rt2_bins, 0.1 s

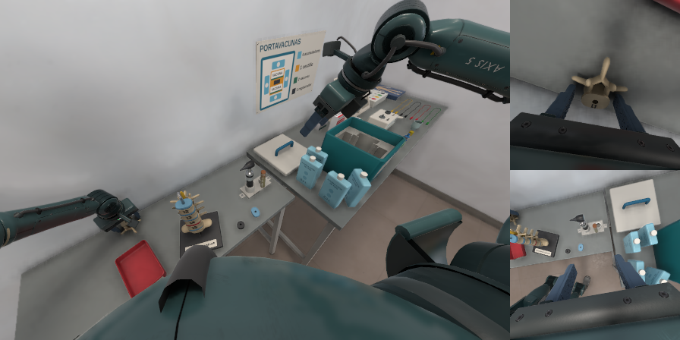R 425 -274 418, 37 18 -91, 44 -90 0, 66. L 558 369 17, 24 17 -96, -58 81 0, 66. Base. Camera 106 -23 646, 67 -20 -72, -29 -96 0

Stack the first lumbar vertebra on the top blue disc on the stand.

0 128 128 128 128 128 128 102 128 128 128 128 128 128 163 128 128 128
